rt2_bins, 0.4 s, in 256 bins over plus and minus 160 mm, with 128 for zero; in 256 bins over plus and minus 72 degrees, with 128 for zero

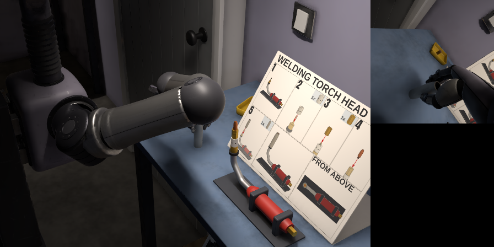R 422 -44 65, 0 0 -100, 99 12 0, 19, tips 13 24 104, 20 55 105, 5 55 105, -8 34 52. Base. Camera -165 -1022 894, 40 71 -58, 87 -49 -1

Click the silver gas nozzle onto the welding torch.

0 128 128 173 128 128 128 243 128 129 128 128 127 128 128 128 128 128 128 126 128 128 128
